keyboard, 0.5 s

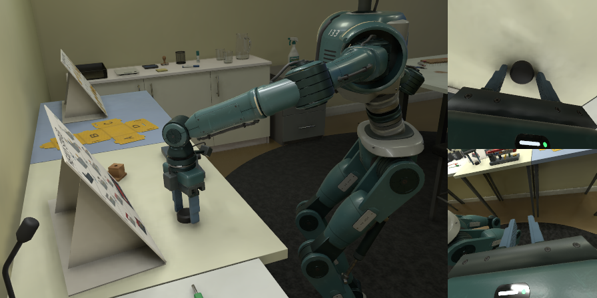R 407 399 1677, -74 47 -48, -55 0 84, 25. L -111 506 864, 1 100 0, 61 -1 -79, 62. Base. Camera 524, -1 37 93, 100 4 0

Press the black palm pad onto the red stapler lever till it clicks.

L> d1 f2 w1 x24
